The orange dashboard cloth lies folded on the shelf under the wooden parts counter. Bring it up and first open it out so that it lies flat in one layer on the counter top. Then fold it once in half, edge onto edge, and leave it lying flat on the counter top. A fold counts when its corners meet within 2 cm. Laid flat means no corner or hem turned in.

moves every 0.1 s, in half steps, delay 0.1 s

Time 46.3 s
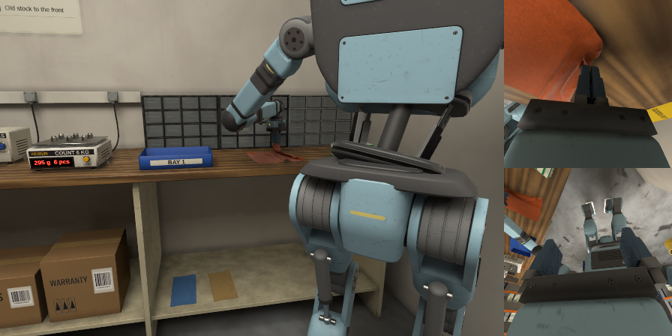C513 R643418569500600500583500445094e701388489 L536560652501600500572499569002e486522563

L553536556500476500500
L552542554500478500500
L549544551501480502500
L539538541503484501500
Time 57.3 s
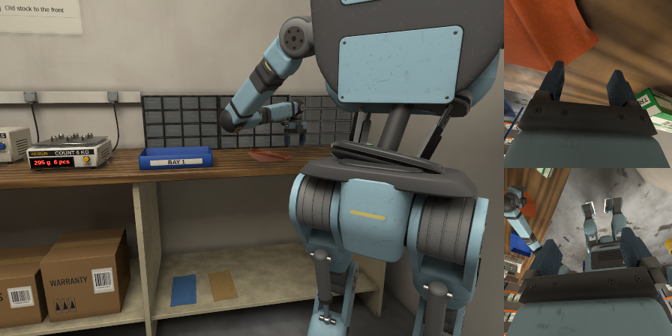C513 R643418569500600500583500444094e702388489 L555562630497600499594504535058e484523560

L492562538
L495544521501502502500
L498526505500502500491
L497510499
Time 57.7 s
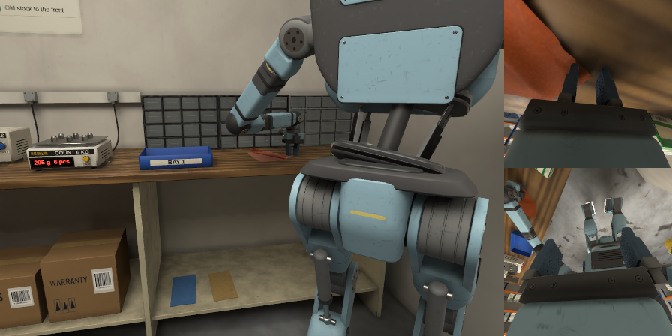C513 R643418569500600500583500445094e702388490 L553574637496600498594505533021e490526562

L492506497500500500490
L489506497500500500490
L489506497500500500495
L487506496500500500495
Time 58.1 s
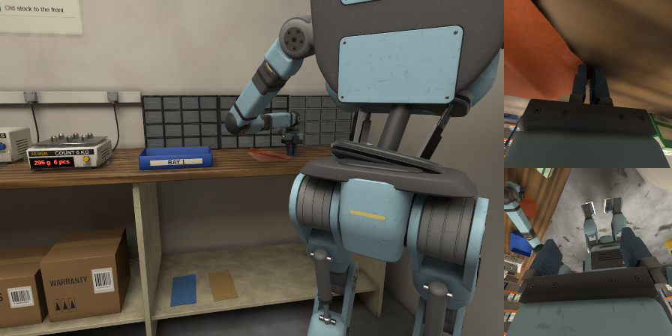C513 R643418569500600500583500444094e702388490 L552574637496600498594504533010e489525562

L486506494500500500495
hold
L498506496
L499504498
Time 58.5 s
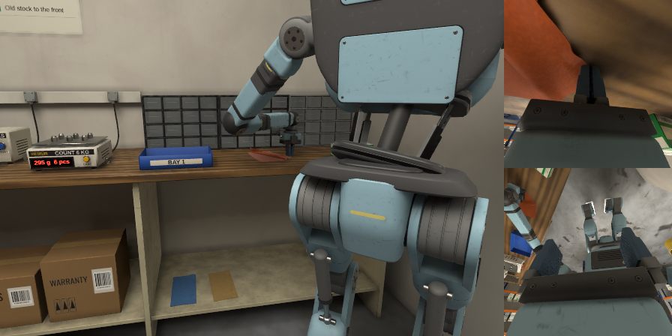C513 R643418569500600500583500445094e702388490 L550574636496600499594504533003e487525561

L498500496
L487486488500494500500
L479474481500490500500
L485480488500492500500
hold
